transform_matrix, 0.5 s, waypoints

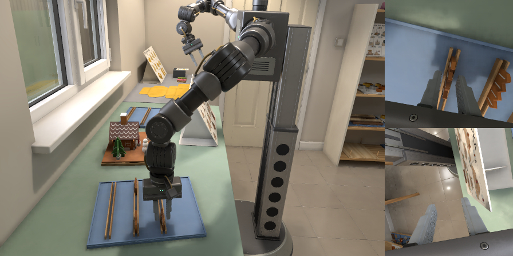R 313 -297 341, -48 24 -84, 87 3 -49, 40. L 359 676 44, -1 0 -100, 97 25 -1, 24. Base. Camera 229 1401 636, 6 -92 -38, -100 -8 3
right matrix: 0.091 0.870 -0.484 0.313 0.971 0.030 0.237 -0.297 0.221 -0.491 -0.842 0.341; gripper: 0.040
left matrix: -0.255 0.967 -0.005 0.359 0.967 0.255 -0.003 0.676 -0.001 -0.006 -1.000 0.044; gripper: 0.024
base: 0.000 0.000 0.000

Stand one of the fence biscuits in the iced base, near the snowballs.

right matrix: 0.091 0.870 -0.484 0.313 0.972 0.028 0.234 -0.296 0.217 -0.492 -0.843 0.341
left matrix: -0.248 0.969 -0.001 0.358 0.969 0.248 0.005 0.676 0.005 0.000 -1.000 0.042; gripper: 0.000
